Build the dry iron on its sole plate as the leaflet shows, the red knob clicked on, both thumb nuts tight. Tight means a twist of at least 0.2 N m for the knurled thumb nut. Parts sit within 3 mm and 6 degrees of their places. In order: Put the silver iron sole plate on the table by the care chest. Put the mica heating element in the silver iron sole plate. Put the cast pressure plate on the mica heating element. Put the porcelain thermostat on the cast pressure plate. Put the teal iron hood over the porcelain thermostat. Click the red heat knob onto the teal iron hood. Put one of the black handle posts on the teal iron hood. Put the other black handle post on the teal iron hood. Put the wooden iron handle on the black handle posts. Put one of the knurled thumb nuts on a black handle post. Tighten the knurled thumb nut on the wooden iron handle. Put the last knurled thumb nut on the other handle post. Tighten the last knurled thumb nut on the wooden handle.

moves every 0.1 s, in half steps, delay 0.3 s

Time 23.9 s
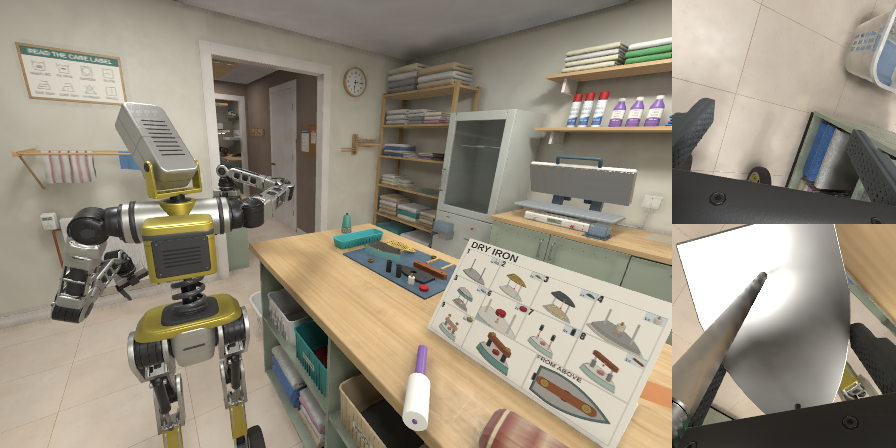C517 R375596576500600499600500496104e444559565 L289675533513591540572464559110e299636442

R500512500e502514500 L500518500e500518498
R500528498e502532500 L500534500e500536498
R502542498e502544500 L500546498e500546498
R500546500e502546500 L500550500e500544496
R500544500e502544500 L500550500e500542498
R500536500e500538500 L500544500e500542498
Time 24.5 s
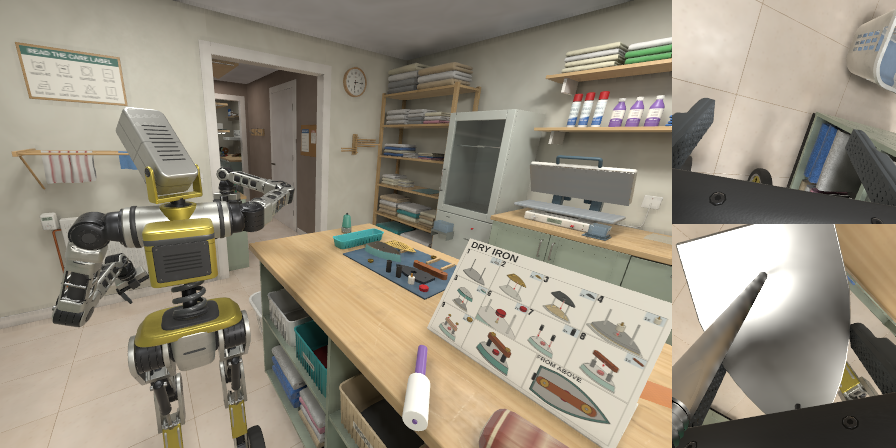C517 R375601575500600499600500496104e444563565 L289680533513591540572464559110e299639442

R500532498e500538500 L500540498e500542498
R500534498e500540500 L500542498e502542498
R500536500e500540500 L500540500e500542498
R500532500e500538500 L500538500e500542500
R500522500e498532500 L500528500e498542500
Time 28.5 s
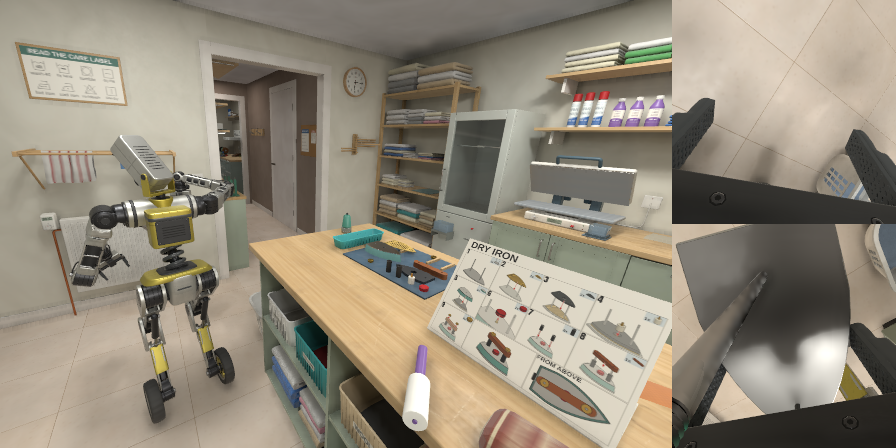C517 R258621687500600499597500524104e329584693 L187700623502591542553464577110e223660536

B516500505
B509500502
B504500500
B504500497
B507500493
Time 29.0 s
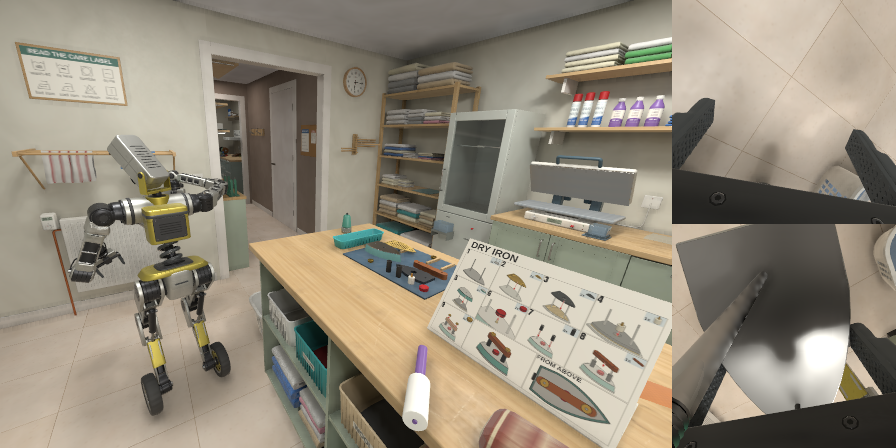C517 R246621695500600499597500526104e315584705 L177700629501591542551464578110e213660544

B512500489
B517500486
B522500483
B526499479
B530499475
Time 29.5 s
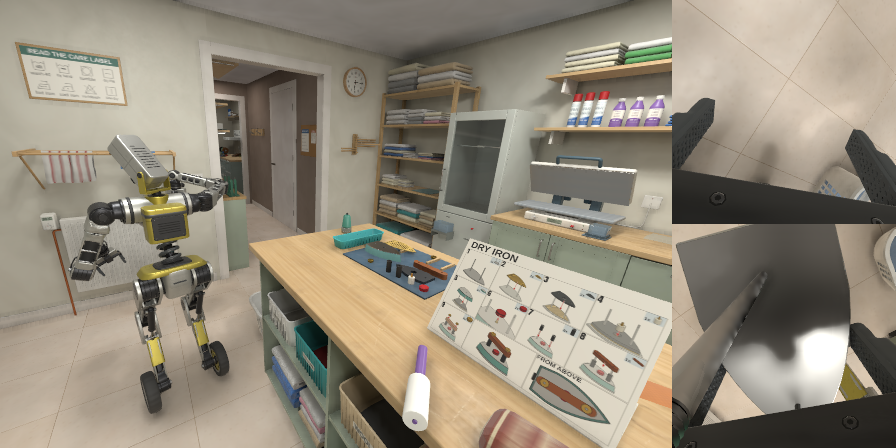C517 R246621698500600499597500524104e315584707 L175700634501591542553464577110e210660548

R502494500 B533499471
B537499468
B541499465
B545499462
R500494500500502500500 L502500500 B548498459
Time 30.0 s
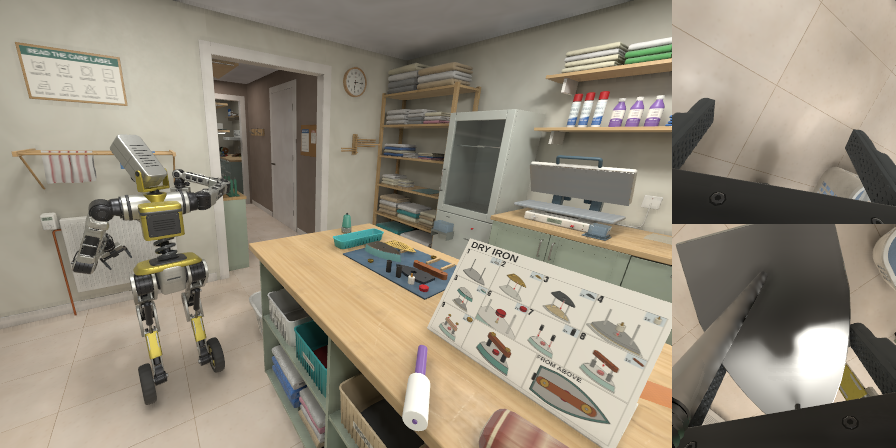C517 R246621713500600499599500515104e316584715 L170700656505591541560464572110e198660565

B552498456
B555497454
L500500502 B558497451
B560497448
B563497446
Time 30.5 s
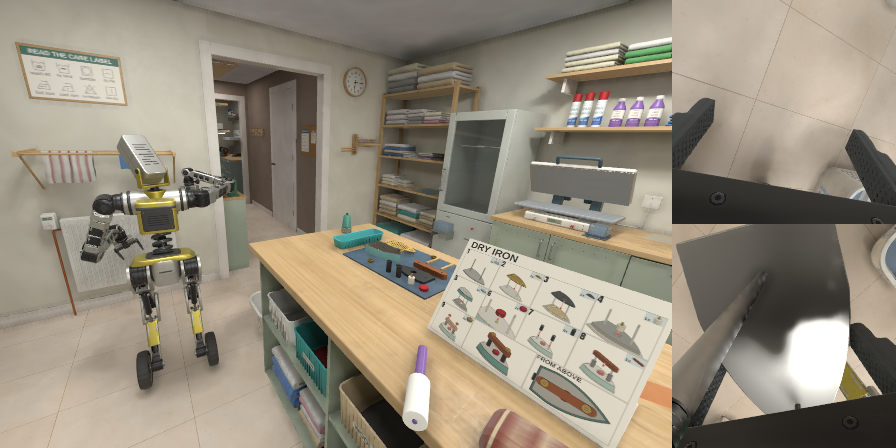C517 R250621738500600499600500499104e319584728 L166700692511591540570464562110e181660597

R500494500 B566497444
B568497442
B570496440
B572496439
B573496438
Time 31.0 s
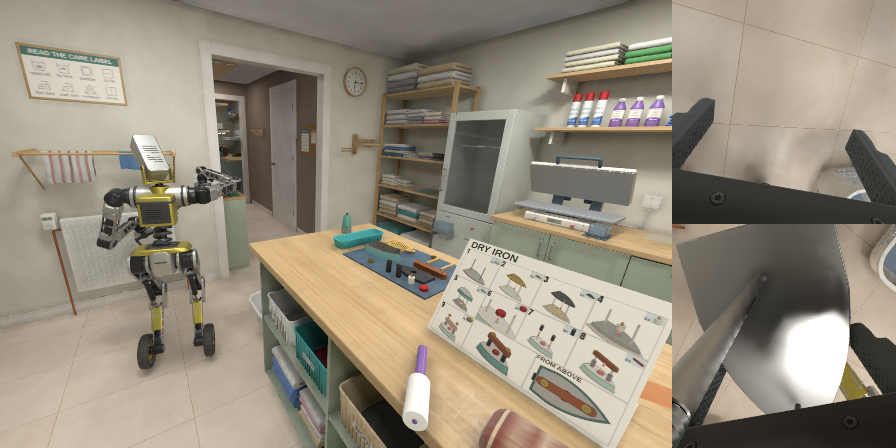C517 R260621768500600499598500480104e325584745 L169700741519591537581464547110e165660644

R500494500502500500500 B574496437
B575495436
B577495435
B577495434
B577495434
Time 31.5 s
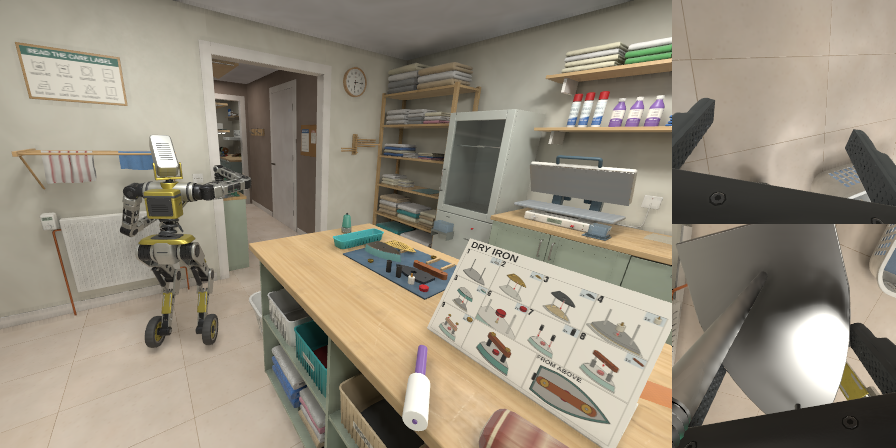C517 R279621801500600500591500458104e337584763 L184700794527591532589464527110e158660700

B577495434
B577496434
B577496434
R500494498 B576496435
B575495436
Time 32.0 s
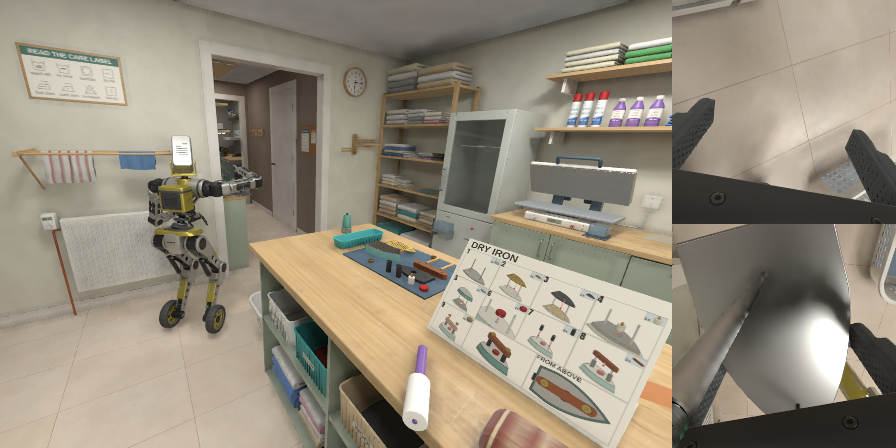C517 R307621829500600500578500437104e354584779 L213700846534591524593464505110e165660761

B574495437
B572496438
B570497440
B569497442
B567496443
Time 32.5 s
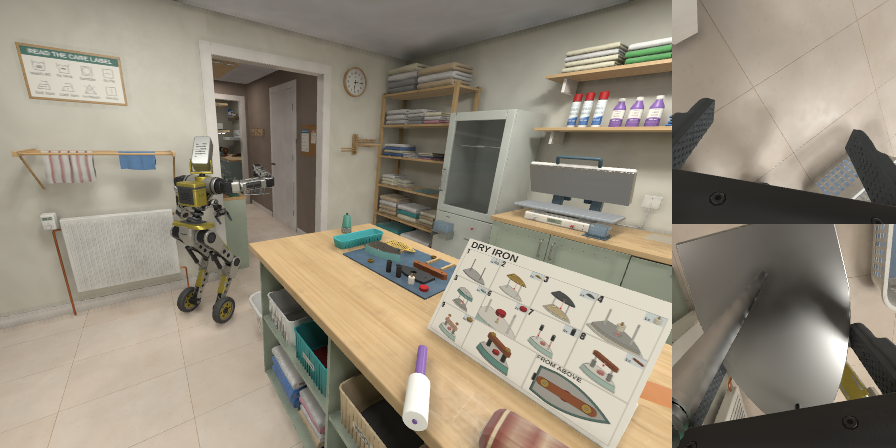C517 R340621850500600500561500420104e374584789 L252700889539591515592464483110e186660818

B565496445
B562497447
B559498450
B556498452
B553498455
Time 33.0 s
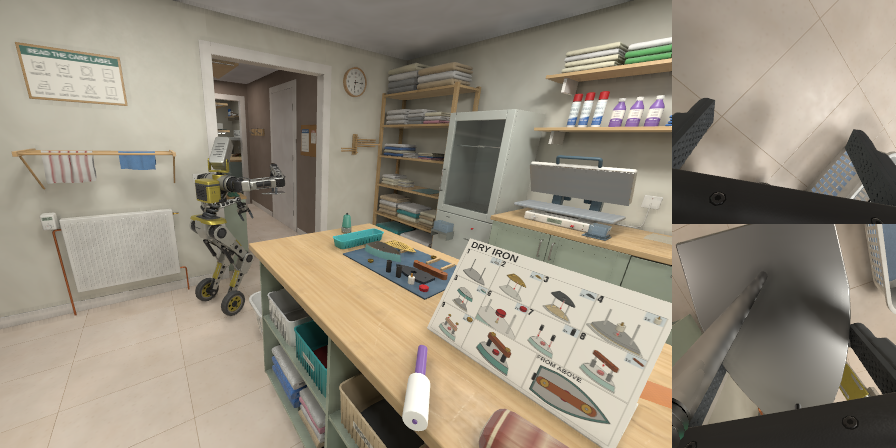C517 R372621861500600500542500409104e393584795 L295700918541591507586464464110e216660863

B549498457
B546498460
L498498500 B543498464
B539499467
R498494502 B535499470
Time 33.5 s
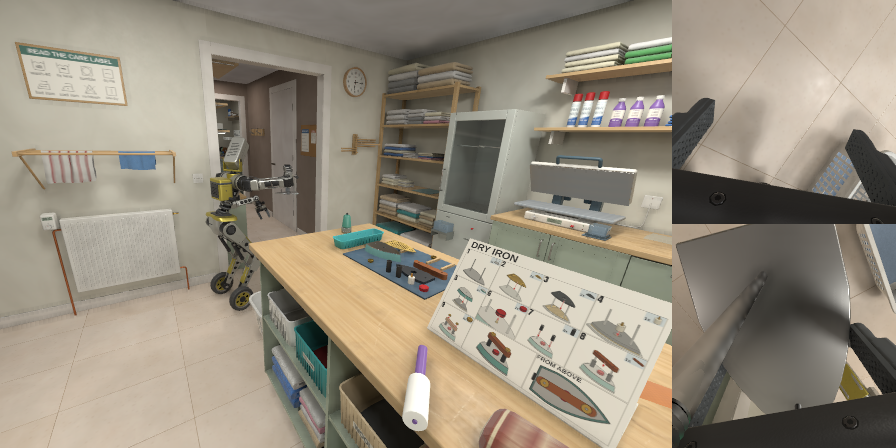C517 R400621865500600500526500404104e409584796 L333700934542591500579464450110e246660894

B531499473
B527500477
B523500481
B518500485
L498500500 B514500488
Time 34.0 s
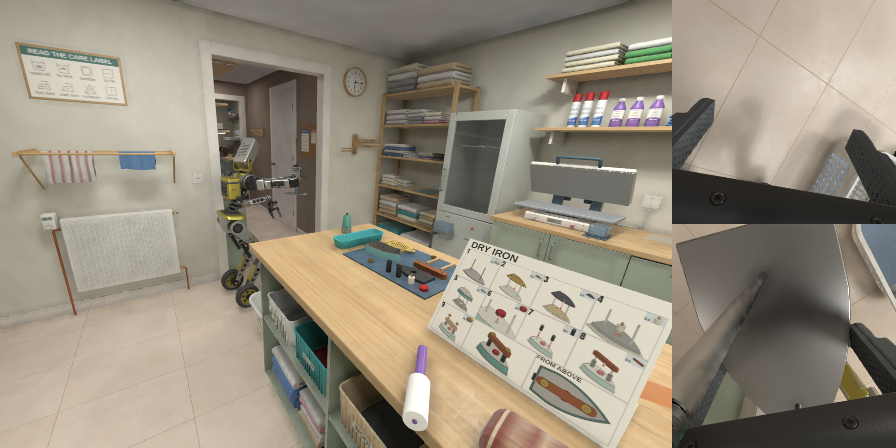C517 R418621865500600500515500401104e421584796 L360700941541591495572464441110e270660912

B510500491
B506500495
B504500499
R498492500 L498498500 B508500501
B519500502
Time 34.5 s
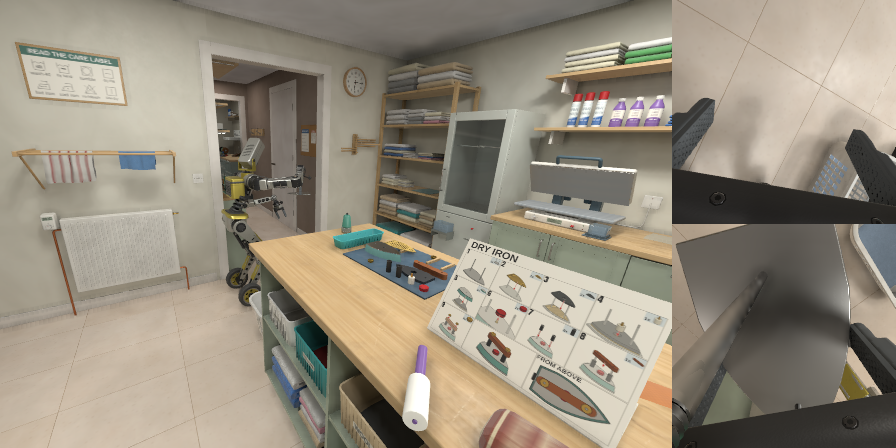C517 R426621865500600500511500401104e426584795 L371700943541591493569464438110e282660920

B531500502
B541500503
B549500504
B556500505
B562500505
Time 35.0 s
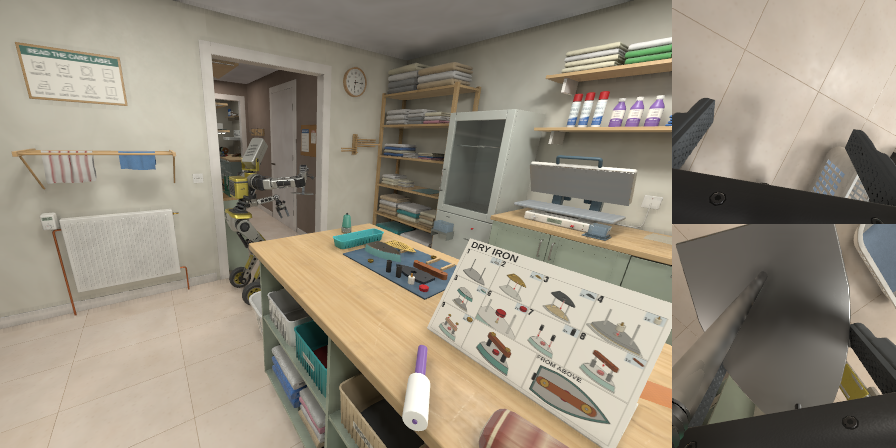C517 R433621871500600500511500401104e432584800 L378700949541591494570464438110e288660924

B566501506
B569501506
B569500506
B567500505
B564500505
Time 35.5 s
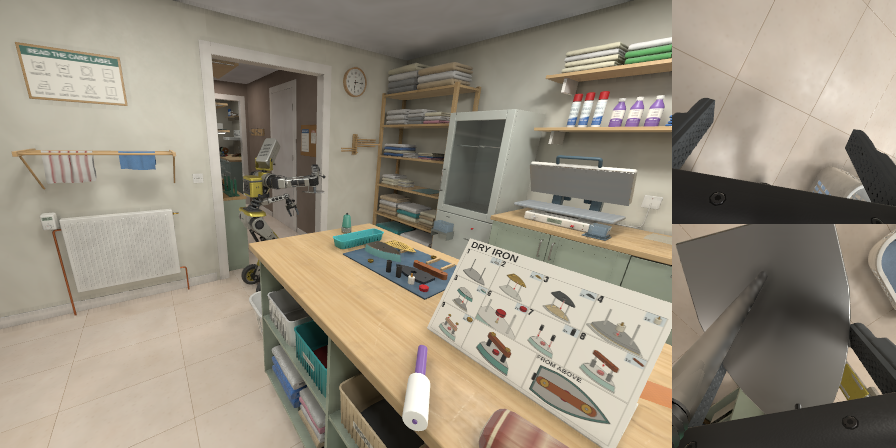C517 R458621893500600500513500401104e457584820 L401700969541591494571464439110e310660942

B559500505
B553500505
B544501504
B535501503
B525500502
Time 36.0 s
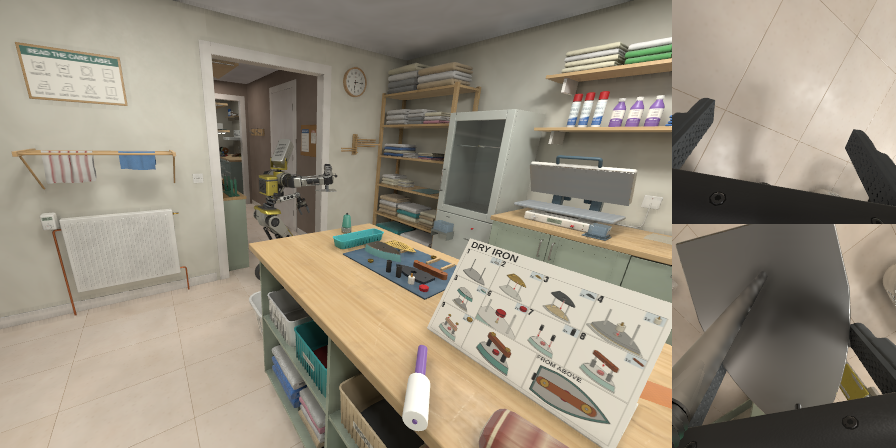C517 R484621916499600500515500401104e485584844 L426700992541591495572464441110e336660963

B515499501
B507500499
B507500492
B514500482
B525499470
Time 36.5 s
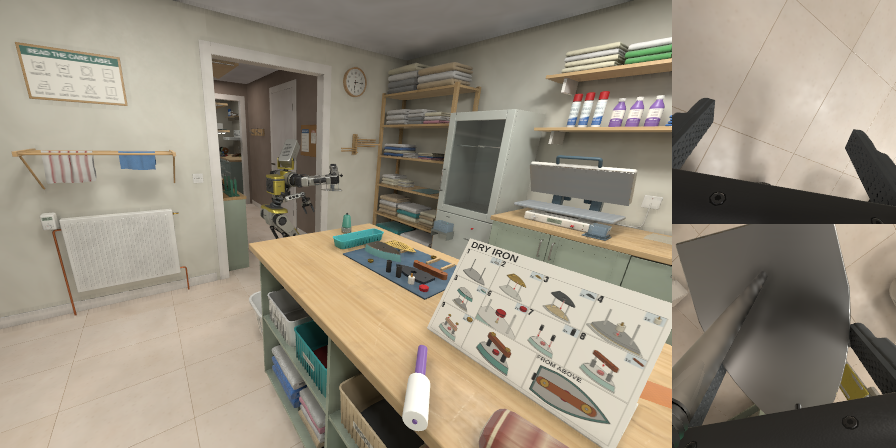C517 R496621926499600500516500401104e499584856 L437700999541591495573464441110e349660973

R504496500 L502500500 B535499460
L502500500 B544498450
R502494498 L502500498 B551498442
B557497434
B561496428
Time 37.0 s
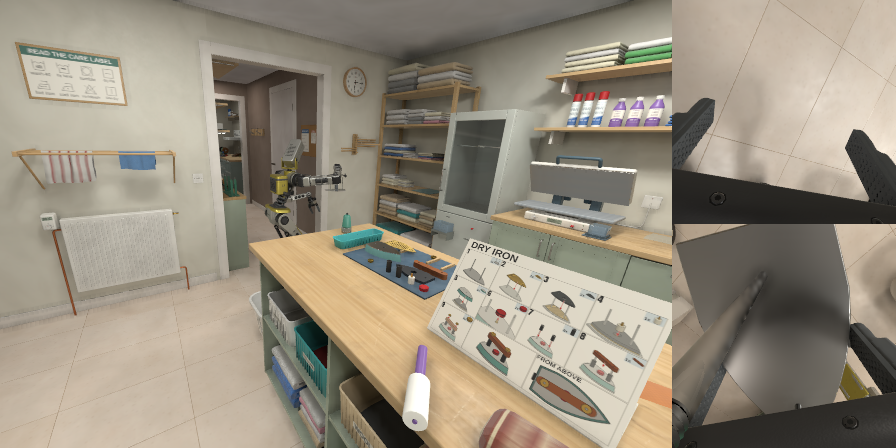C517 R507621922500600500506500400104e503584853 L456699999541591491566464435110e363660981

B565495424
B567495421
L500500500 B569495419
B569495419
R498494498 B567495420
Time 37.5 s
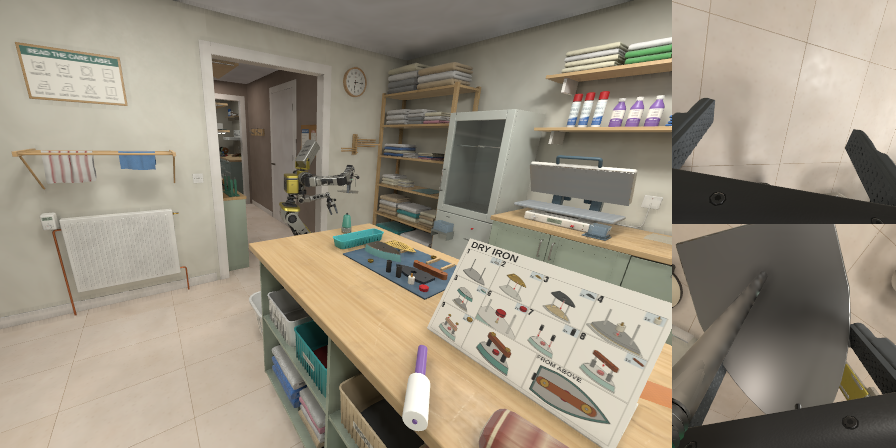C517 R538621905500600500480500402104e515584840 L509700996537591481547464420110e411660999

B564495424
B560495429
B555496435
R500494502 B549497442
B542499451
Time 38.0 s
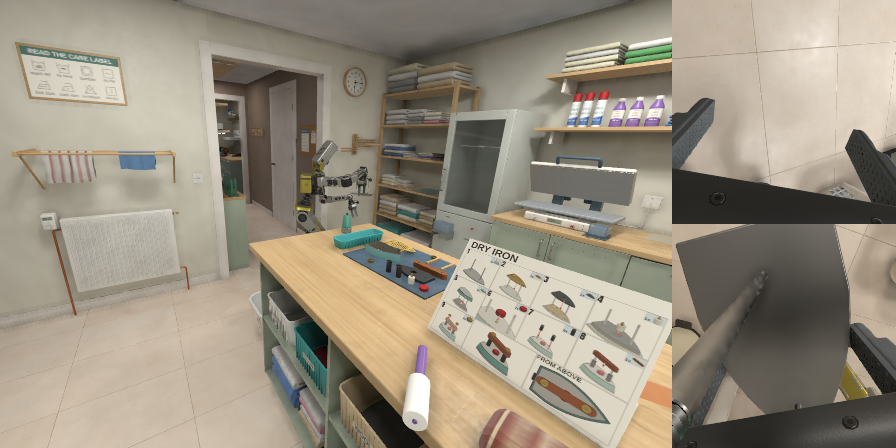C517 R565621877500600500453500412104e524584821 L564700972530591471522464409110e472660999

B534499460
B525499470
R498492502 L498498502 B515500481
B506500493
hold
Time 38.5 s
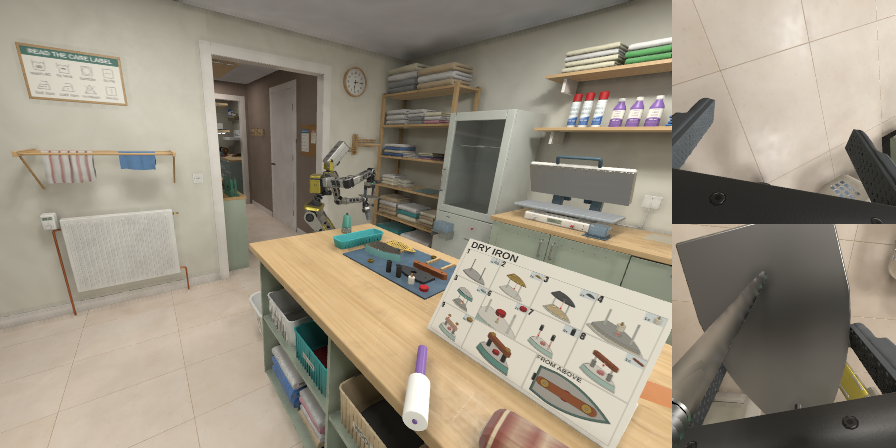C517 R578621855500600500437500422104e528584807 L594700949524591466505464407110e513660997

hold
R500494500
L500500502
hold
hold
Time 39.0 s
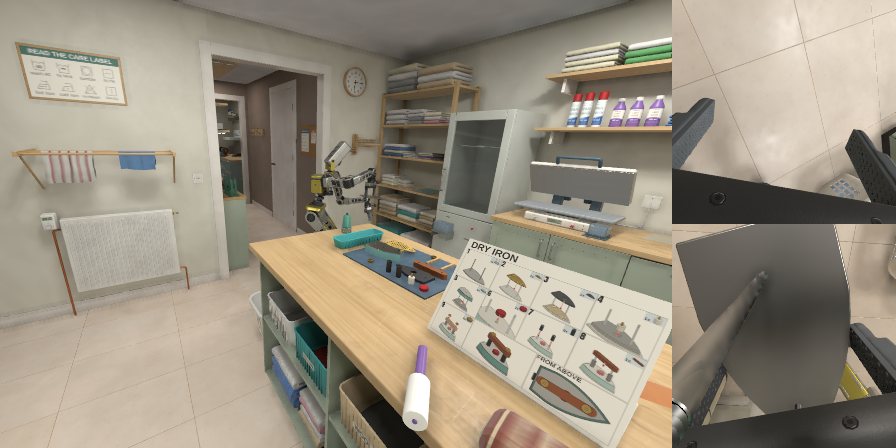C517 R579621853500600500436500424104e528584805 L597700947524591466503464407110e519660995

hold
R500490500 L500496500
R500478500e500482500 L500484500e500486500
R498462502e500466500 L500468500e500468500
R498448502e500454500 L500454500e500456500
R498440500e502450502 L498446500e502454502
R500442500e502450502 L500448500e502456502
R500448500e500454502 L500456500e500458500
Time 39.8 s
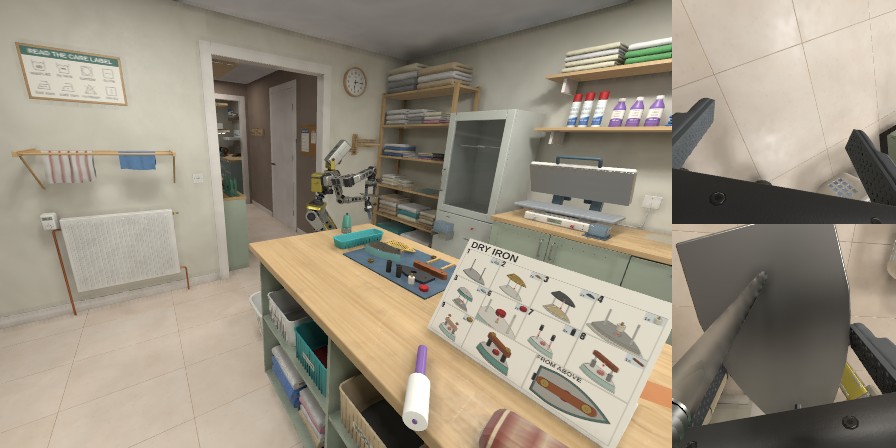C517 R579616853500600500435500424104e528581805 L597695947524591466503464407110e519657995

R500452500e500456500 L500458500e500458500
R500452500e500456500 L500458500e500458500
R498454502e500456500 L500458500e500458500
R498454502e500456500 L500460500e500458500
R500458500e500458500 L500464500e498458500
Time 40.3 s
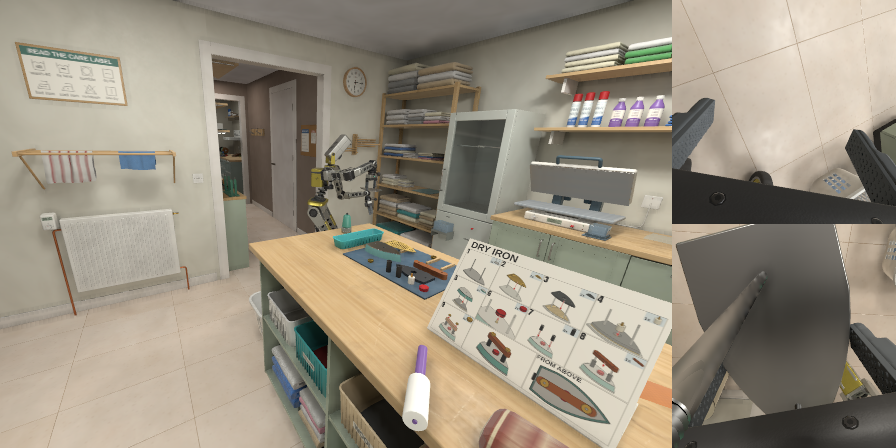C517 R579603853500600500435500424104e528569805 L597682947524591466503464407110e519646995

R500468500e500464498 L498474502e496462498
L498488502
hold
hold
hold
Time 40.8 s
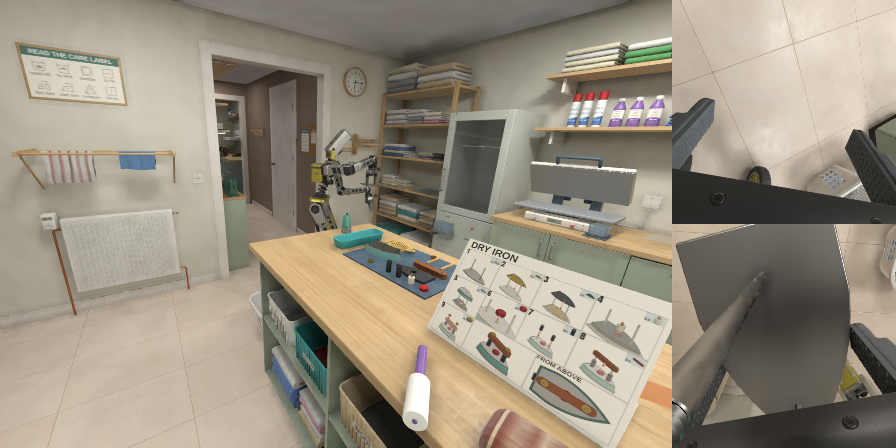C517 R579594853500600500435500424104e528558805 L597673947524591466503464407110e519635995

L500498500
hold
B502500499
B507500496
B513500494
B518500491
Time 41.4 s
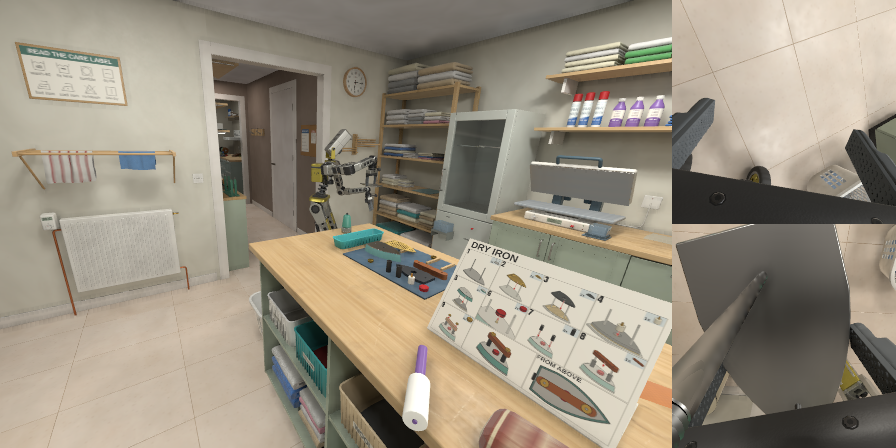C517 R579595853500600500435500424104e528558805 L597673947524591466503464407110e519634995

B523500489
B527500486
B532499484
B537499482
B541499480
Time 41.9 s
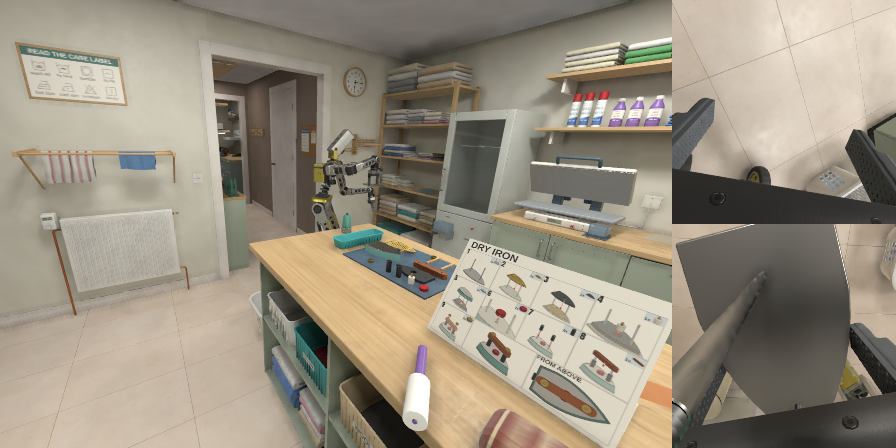C517 R584594849500600500434500425104e532558802 L605673942523591465501464407110e528634993

B545499477
B549499475
R500494498 B553499473
R500494498 B557499472
B560498470
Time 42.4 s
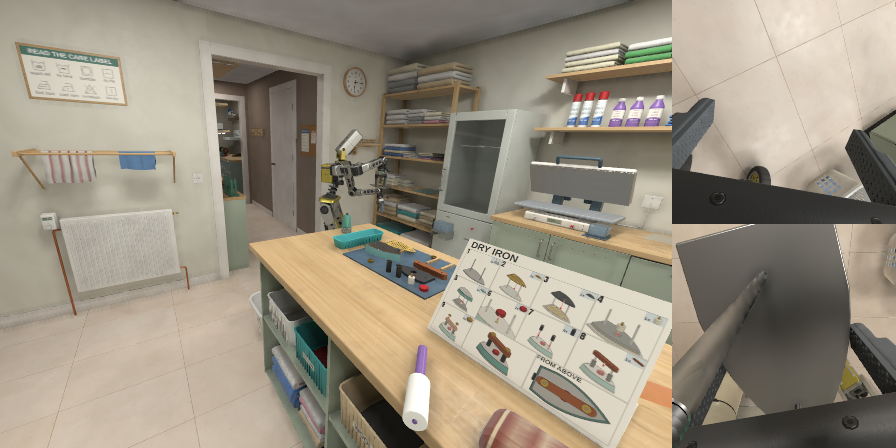C517 R599594838500600500428500430104e544558795 L626673929520591463494464407110e553634985

L500500498 B563498469
B566498467
B568498466
B570498465
B572498464
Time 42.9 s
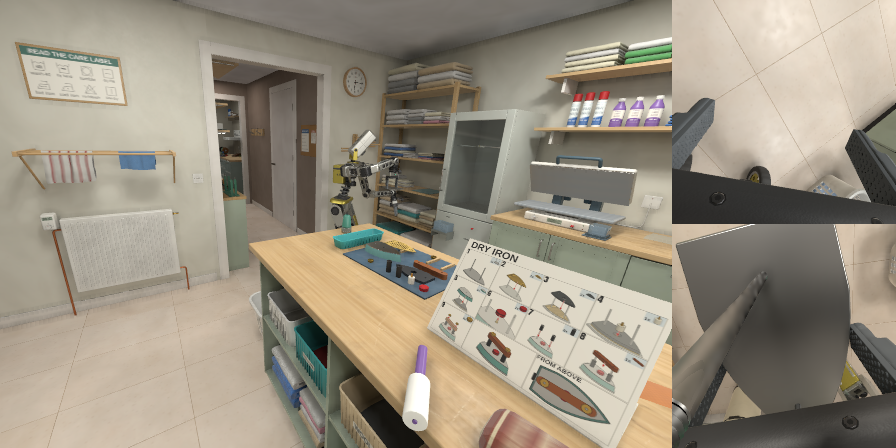C517 R619594818500600500421500438104e560558781 L656673906516591462484464408110e589634969

B574497463
B575497462
B576497462
B576498462
B577498462
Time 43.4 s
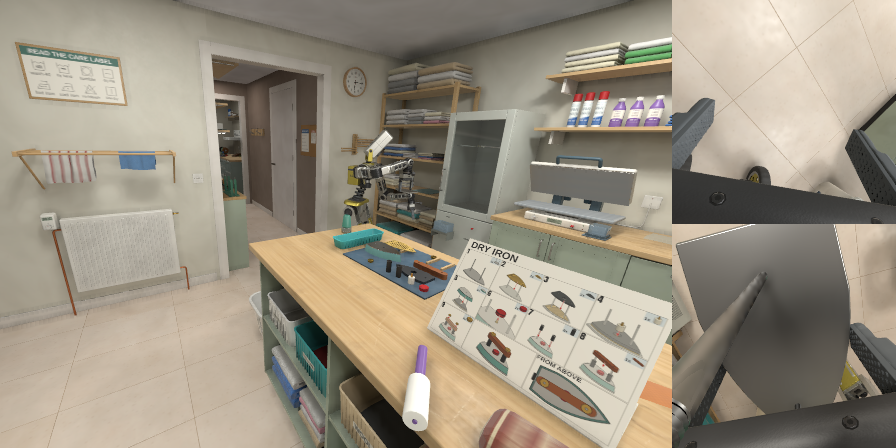C517 R641594792500600500414500449104e578558763 L690673874511591460472464411110e632634945

B577497462
B576497462
B575497462
B574498463
B573498464
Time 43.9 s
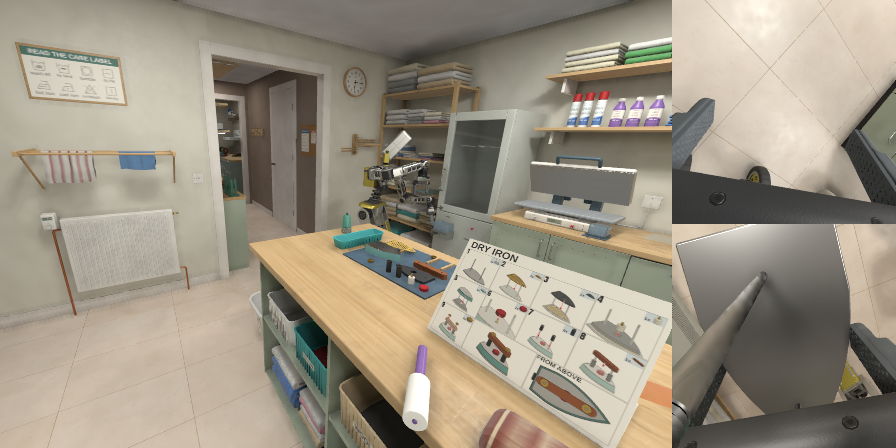C517 R661594760500600500408500462104e594558741 L721673835505591459460464416110e674634914

B571498465
B568497465
B566498466
B564498468
B561499470
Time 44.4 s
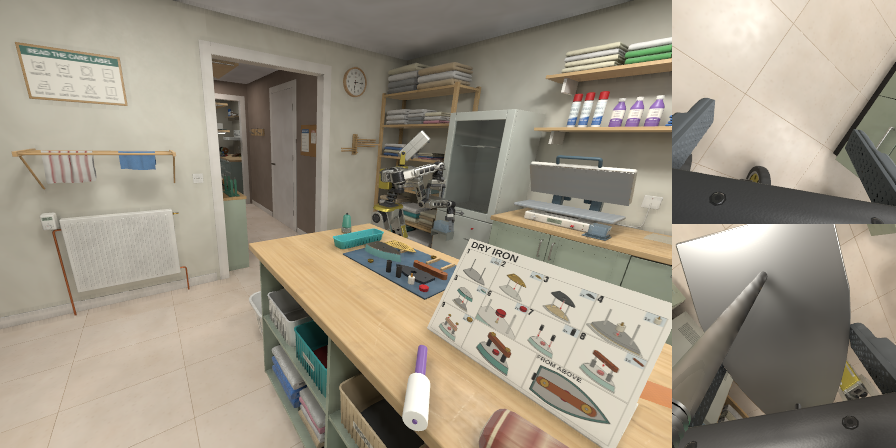C517 R676595728500600500403500475104e607558717 L745674793499591458449464422110e709634878

B557498472
B554499473
B550499475
B546499477
L500498502 B542499479
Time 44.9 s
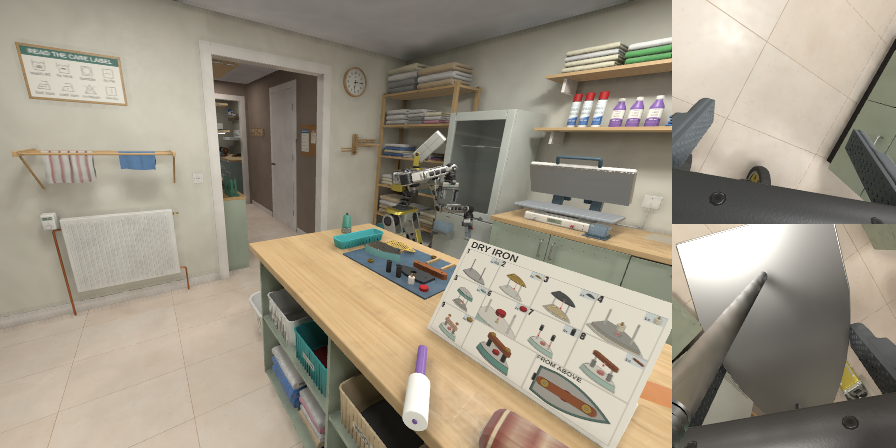C517 R685595698500600500401500486104e615558696 L761674755495591459440464428110e735634844

B538499481
B533500483
R502492502 L500500502 B528500486
B524500488
B519499491
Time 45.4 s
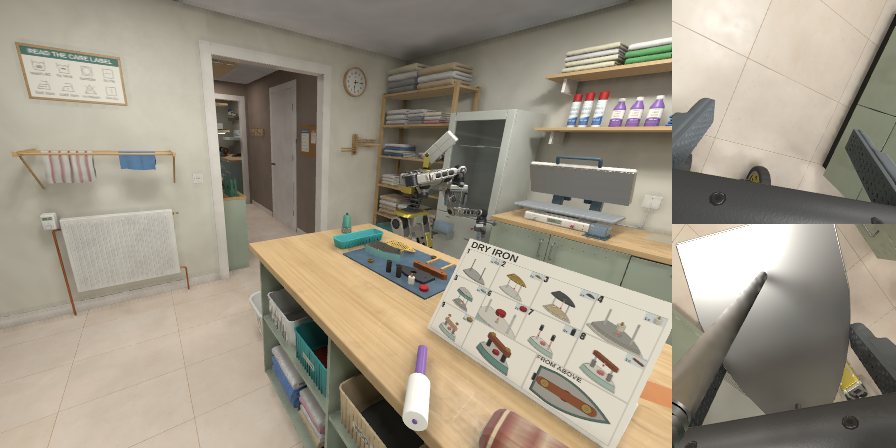C517 R689595676500600500400500494104e619558680 L770673727491591459434464434110e751634817

R498494502 B514500493
L500498502 B509500495
hold
hold
hold
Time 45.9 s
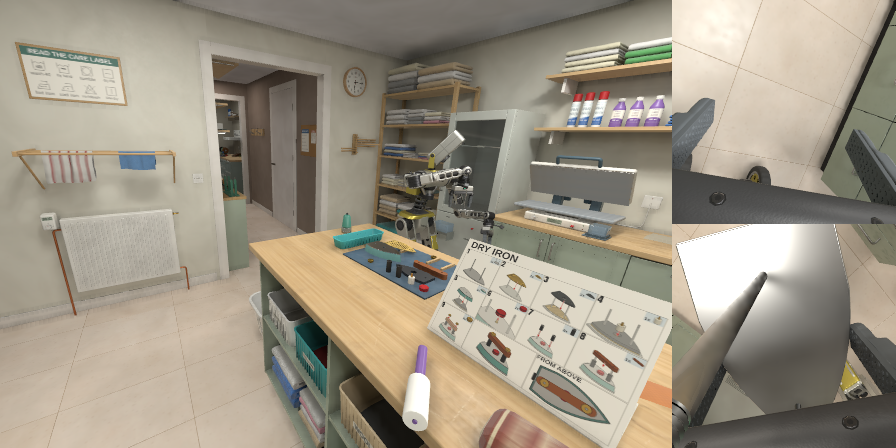C517 R691595666500600501400500498104e621558672 L773674713490591460432464436110e759634804

hold
hold
hold
B505500500
B515500500
B528500500
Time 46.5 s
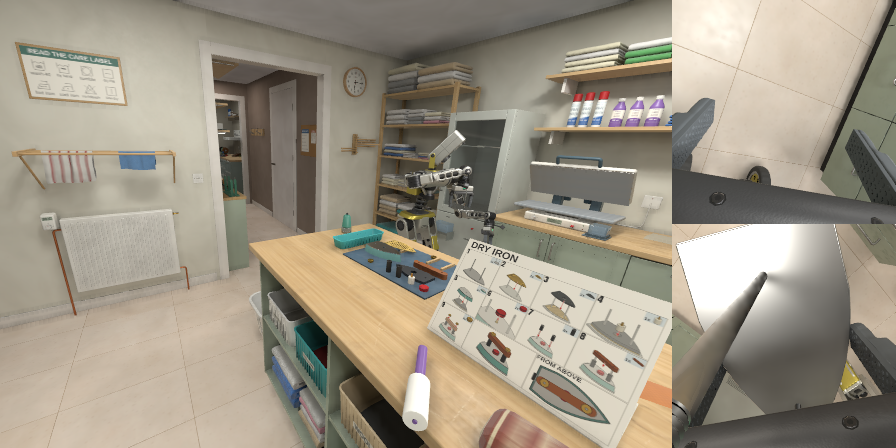C517 R691595665500600500400500499104e621558672 L774673712489591460431464437110e759634803

B539500500
B548500500
B556500500
B562500500
B566500500
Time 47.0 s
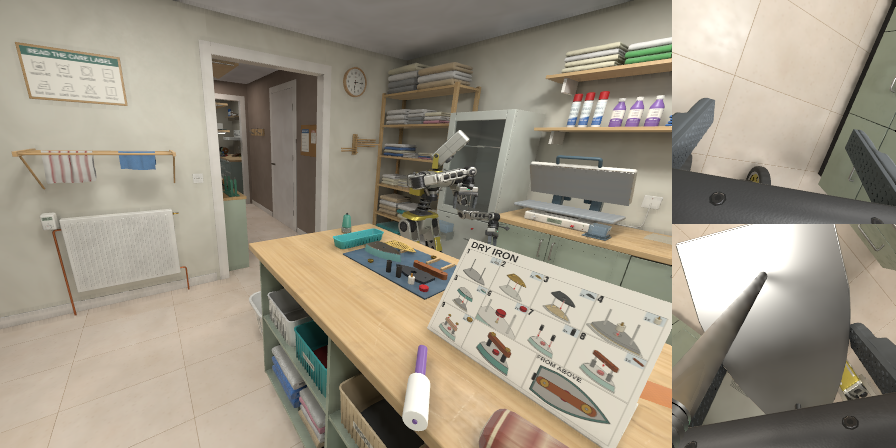C517 R696594656500600500400500499104e626558663 L779673703489591460431464437110e764634794

B567500500
B566500500
B563500500
B557500500
B550500500
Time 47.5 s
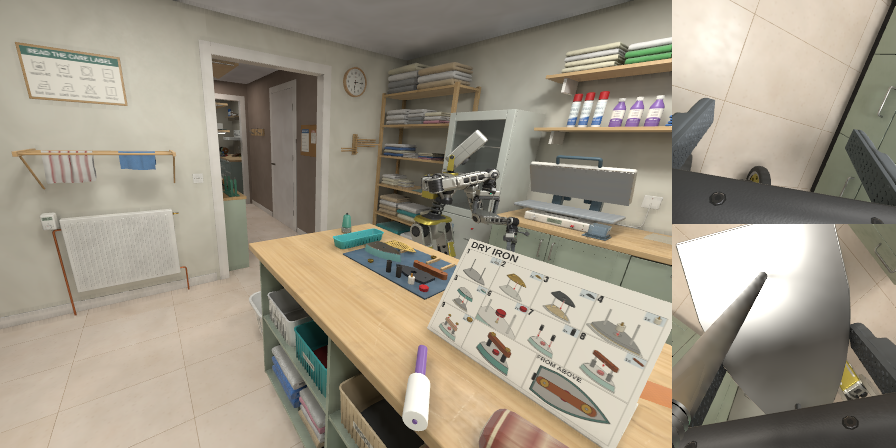C517 R713594628500600500400500499104e643558635 L796673675489591460431464437110e781634766

B541500500
B531500500
B520500500
B509500500
B505500497
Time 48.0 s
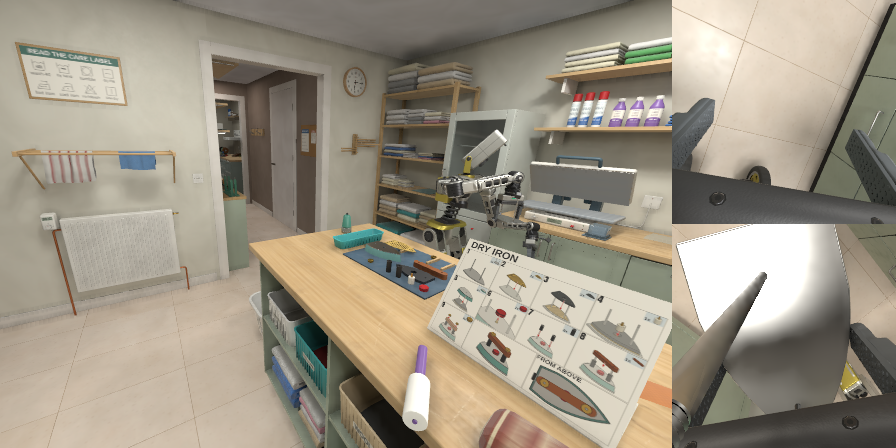C517 R728595603500600501400500499104e658558610 L811673650489591460431464437110e796634741

B510500491
B520500484
B529499478
R500496498 B537499472
B544499466
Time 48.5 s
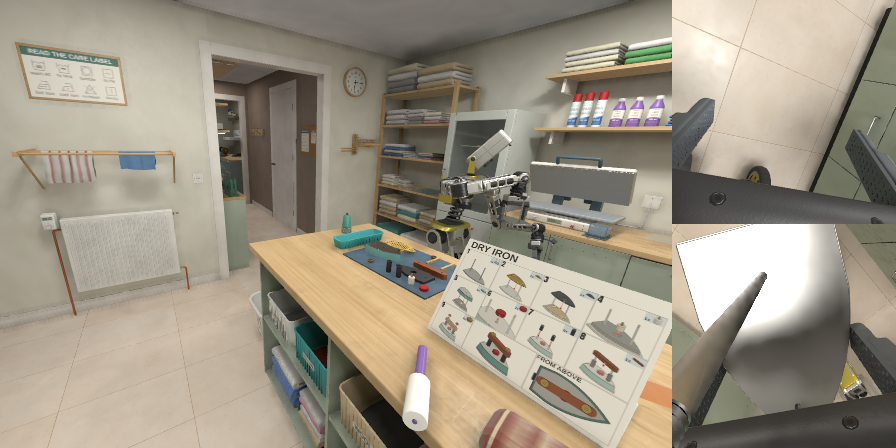C517 R730594598500600500400500500104e661558604 L813673644489591460431464438110e800634734

B550499461
L500500498 B556498456
L498500498 B561497452
R498494500 B565497449
B568496447
